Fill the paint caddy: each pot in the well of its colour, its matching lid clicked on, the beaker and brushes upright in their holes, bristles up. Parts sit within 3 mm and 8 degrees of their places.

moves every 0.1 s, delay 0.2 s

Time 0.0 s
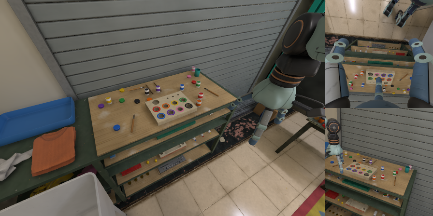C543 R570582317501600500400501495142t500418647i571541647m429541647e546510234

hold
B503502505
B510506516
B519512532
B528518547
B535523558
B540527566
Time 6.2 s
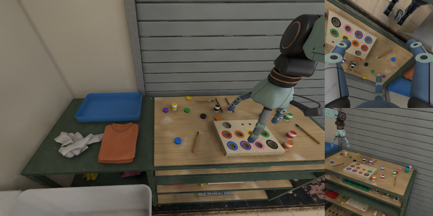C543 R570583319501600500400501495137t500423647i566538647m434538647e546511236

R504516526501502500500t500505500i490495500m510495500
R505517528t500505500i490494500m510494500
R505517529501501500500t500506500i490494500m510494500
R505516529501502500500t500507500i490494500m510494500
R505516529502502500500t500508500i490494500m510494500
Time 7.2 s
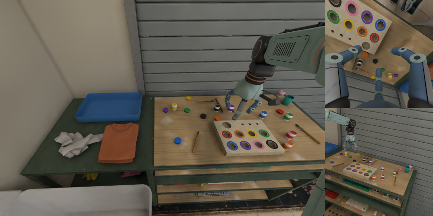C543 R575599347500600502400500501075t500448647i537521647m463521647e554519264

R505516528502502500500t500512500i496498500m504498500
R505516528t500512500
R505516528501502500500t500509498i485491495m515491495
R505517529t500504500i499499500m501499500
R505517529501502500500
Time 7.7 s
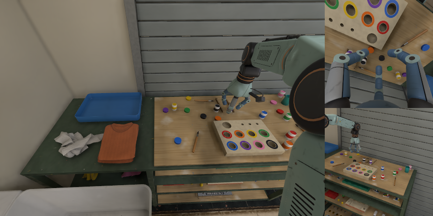C543 R578609365501600503400501504047t500467647i527516647m473516647e557528278

R505517529t500500501
R505516528502501500500
R505516528502502500500
R505516529
R505517530501501499500
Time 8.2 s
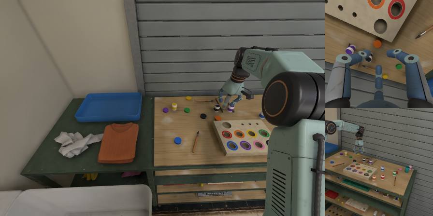C543 R581618380501600504400500507044t500469647i526515647m474515647e561541293

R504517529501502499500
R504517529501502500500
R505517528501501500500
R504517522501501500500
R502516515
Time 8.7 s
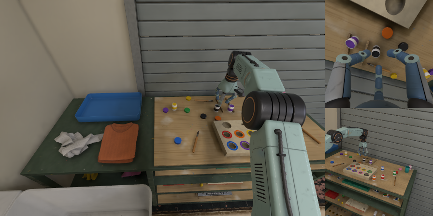C543 R583628396501600505401501511044t500470647i526515647m474515647e564562307

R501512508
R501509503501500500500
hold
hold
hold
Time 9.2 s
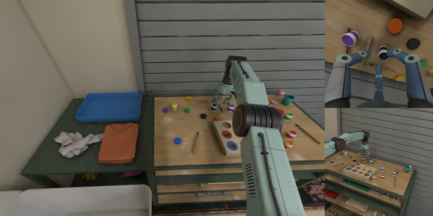C543 R584635401501600506401501511044t500469647i526515647m474515647e566579313

hold
R499494500
R497488500
R489487502501501500500
R480489506
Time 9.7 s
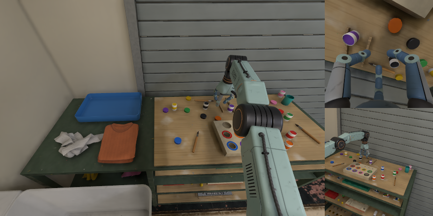C543 R584633402501600506401501511044t500469647i526515647m474515647e566578313

R474498508502501500500
R473509510502501500500
R481512506
R491513504
R498507501
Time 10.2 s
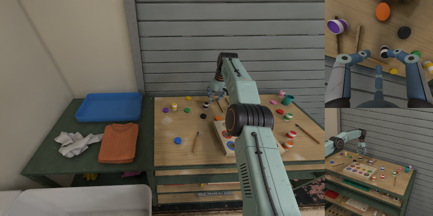C543 R573632405502600509401501513044t500470647i526515647m474515647e561579314

R500503500
hold
hold
R497503502501501500500
R494506503501503501500
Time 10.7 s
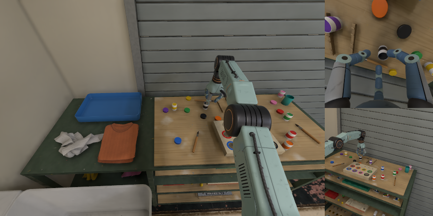C543 R571634406502600509401500513044t500470647i526515647m474515647e559579314

R492512503501504501500
R492518503502504501500t500505500i495497500m505497500
R494516502501503500500
R497511501t500505500
R499507501t500505500i495497500m505497500
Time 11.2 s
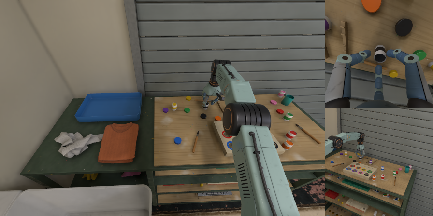C543 R568640407501599511402499519040t500472647i524514647m476514647e558577314

R500502500t500505500i495497500m505497500
Rt500505500i495497500m505497500
Rt500501499i498499499m502499499
Rt500504498i494497497m506497497
Rt500508497i490494495m511494495
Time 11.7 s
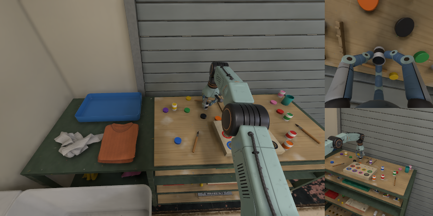C543 R568643407501599511402499519029t500478647i519511648m480511648e557578314

R500498500t500510496i488493494m512493494
R500492499
R502485497500501500500
R510479490500503500500t500508497m511494495
R518476481500504500500
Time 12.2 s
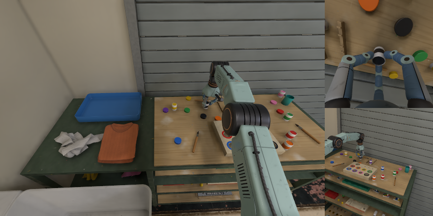C543 R568640407501599511402499520027t500479646i519511647m482510647e557577314

R525482470500506500500
R531491463500508500500
R533496461500508500500
R534498460500508500500
R533498460499508500500
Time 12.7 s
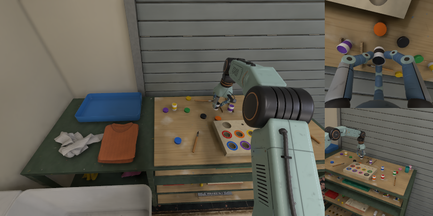C543 R578632395502599512404499529027t500478646i519511647m482510647e561555304

R534498460499508500500
R534498461499509500500
R533498462499509500500
R533498462499508500500
R534497461499508500500
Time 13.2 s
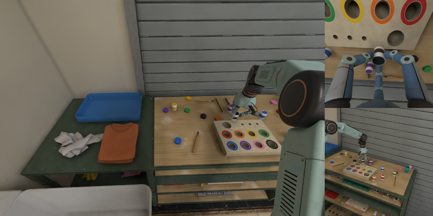C543 R597631373504599511410498543027t500478646i519510647m482510647e566539290

R534497461499508499500
R533498462500508499500
R534498462500509500500
R534498461499509500500
R530499465499507500500
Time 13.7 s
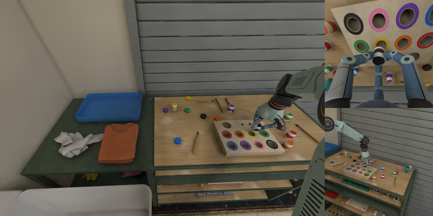C543 R615630352506599511418499557027t500479646i519510647m482510647e570531279

R525501470499506500500
R516507481499504500500
R508511492500502499500
R503508497
hold
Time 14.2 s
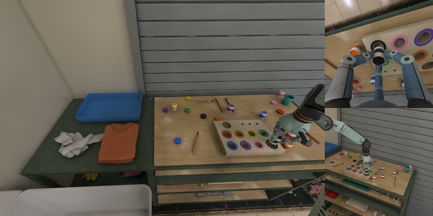C543 R630631335506599509426498567027t500478646i519510647m482510647e575528273

hold
hold
R500502501499500501500
R500504502498500502500
R500505501
R500507500
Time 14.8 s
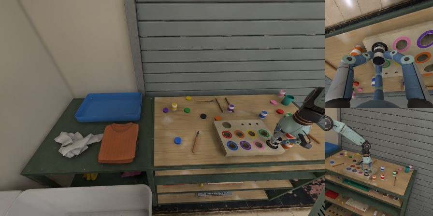C543 R631633334507599509426499567027t500479646i519510647m482510647e575528273

R500510500
R500512500t500506497i491495496m508496496
R500511500t500502499i497498499m503498499
R499509500t500499500i501501500m499501500
Rt500497500i503502500m497502500
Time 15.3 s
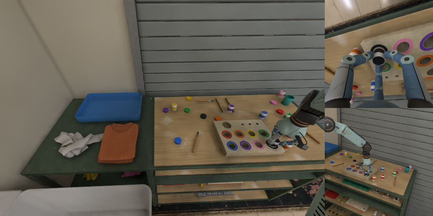C543 R631638335505600508426499567027t500478646i519511647m482510647e577530275

R500501500t500495500i504503500m496503500
Rt500492500i506504500m493504500
Rt500495500i504503500m495503500
hold
R500499500
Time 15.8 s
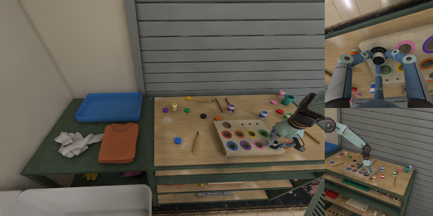C543 R631640335505600508426499567038t500473647i523513647m477513647e578531276

R500492500
R501482501t500499500i501500500
R506470503499501500500
R514464506499501501500
R528475512498502502500
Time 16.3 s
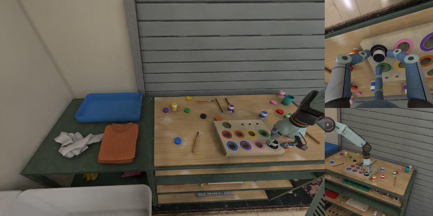C543 R631636335505600508426499567044t500470647i526515647m474515647e577530275

R541492518497504502500
R548504522497504502500
R549510522498504502500
R548513521498504502500
R543513519498504502500
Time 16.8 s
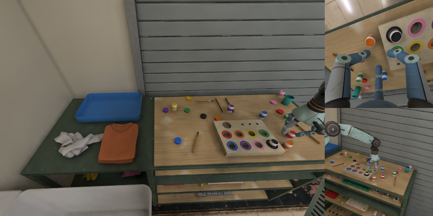C543 R645626341503600504429499571045t500469647i526515647m474515647e588539280

R529515513
R514516506500501500500
R504509502
R501503501
hold
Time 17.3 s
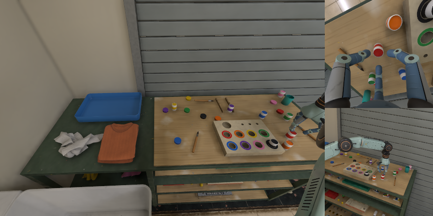C543 R666634350499600500434500575045t500469647i526515647m474515647e605565289

hold
R499508500
R499516499t500505500i495497500m505497500
R499519499
R500517500500500499500t500505500i495497500
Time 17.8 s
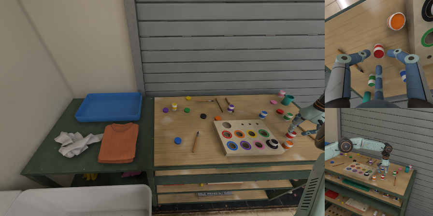C543 R666637350500600500434500575045t500469647i526515647m474515647e605566289

R500510500t500505500i495497500m505497500
Rt500505500i495497500m505497500
R500501500t500505500i495497500m505497500
Rt500501500i498499499m502499499
Rt500504498i494497497m506497497
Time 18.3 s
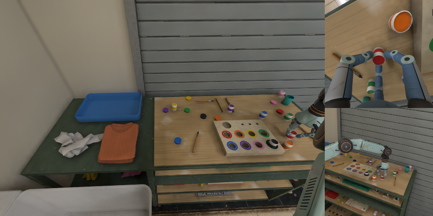C543 R666643350500600500434500575029t500477647i519511648m481511647e605566290

Rt500507497i490494495m510495495
Rt500509496i488493494m512493494
hold
R499496500
R499489500
R492480500
R481473500500499500500
R467475500
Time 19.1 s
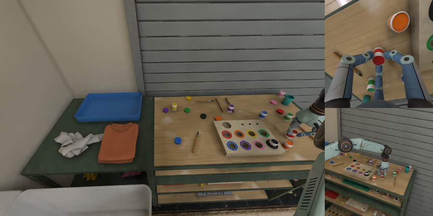C543 R666641350500600500434500575027t500478646i518510647m482511646e604565289

R456486499499499500500
R451494499499498500500
R448497500500498501500
R448498500500499501500
R448498499500498500500
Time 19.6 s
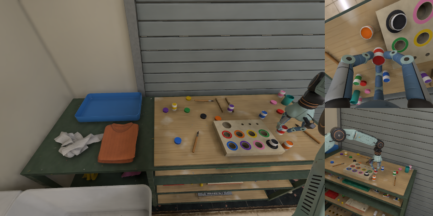C543 R647631350501600500432501573027t500478646i518510646m482511646e591548287

R448497499
R448497500500499501500
R449498500499498501500
R448498499
R449498499500498501500
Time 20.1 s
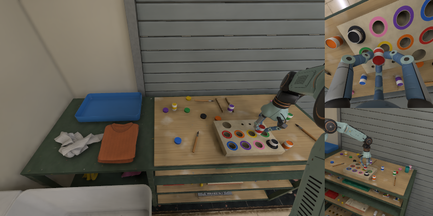C543 R616630350501600500430500571027t500478646i518510646m482511646e574534282

R449498500
R451499500500499500500
R456500500500499500500
R467503500
R482509500500499501500
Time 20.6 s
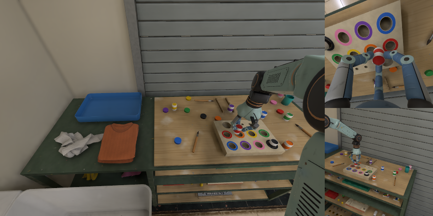C543 R588629350501600500428501569027t500478646i518510646m482511646e562528277

R493510500
hold
hold
hold
R500502500
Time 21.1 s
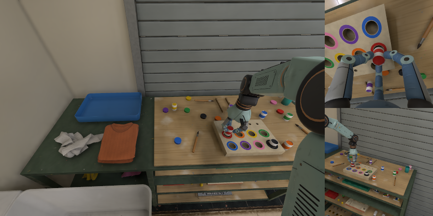C543 R581633350500600500427500568027t500478646i518510646m482511646e558527277

R500505500
R500506500
R500507500
R500510499
R500512499t500506497i491496496m508495496
R500511500t500502499i497499499m503498499
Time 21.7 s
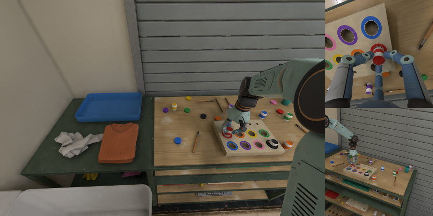C543 R581635350500600500427500568027t500478646i518510646m482511646e559528278

R500508501t500499500i501500500m499501500
R500504500t500497500i503501500m497502500
Rt500495500i504502500m496503500
Rt500493500i507504500m494504500
Rt500496500i505503500
